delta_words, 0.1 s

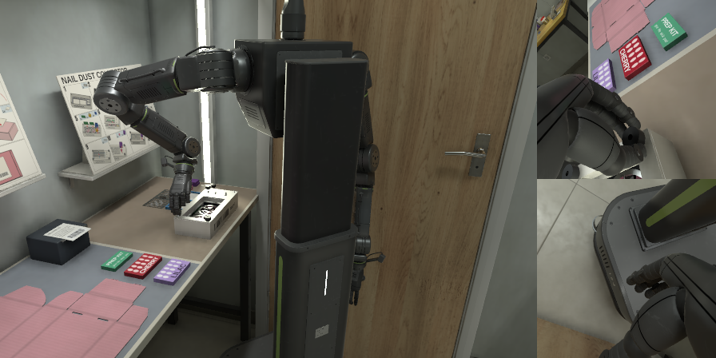R 343 889 1196, 29 82 49, -43 57 -70, 81, tips 13 -10 103, 18 89 104, 3 90 105, -11 90 102, -24 88 86. L -279 558 1150, 1 100 0, 8 0 100, 13, tips 13 -26 104, 20 -51 105, 5 -52 106, -9 -36 47, -18 -35 43. Base. Camera 1400, 1 36 93, 100 -2 0

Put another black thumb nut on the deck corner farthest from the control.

R right 0t500500500 L left 1 down 1 away 1 tipleft 1 close 13t500494499i499504499m500503499r500500500l501501501
